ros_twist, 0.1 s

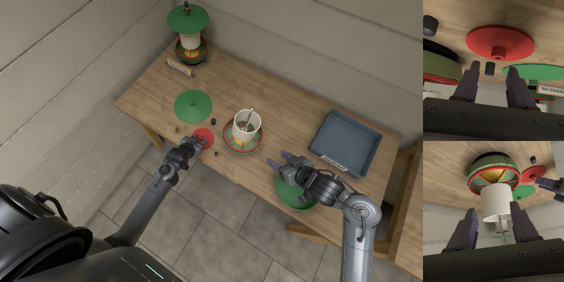R 498 -68 233, 35 61 -71, -87 50 0, 50. L 463 257 59, 73 4 -68, -6 100 0, 42. Base. Camera 207 30 906, 30 19 -93, 54 -84 0

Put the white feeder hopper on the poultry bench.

right_twist: {linear: {x: 0.000, y: 0.000, z: 0.000}, angular: {x: 0.00, y: 0.00, z: 0.00}}
right_gripper: {position: 0.050}
left_twist: {linear: {x: 0.089, y: -0.073, z: 0.182}, angular: {x: -0.01, y: 0.10, z: -0.28}}
left_gripper: {position: 0.042}
cmd_vel: {linear: {x: 0.000, y: 0.000}, angular: {z: 0.00}}
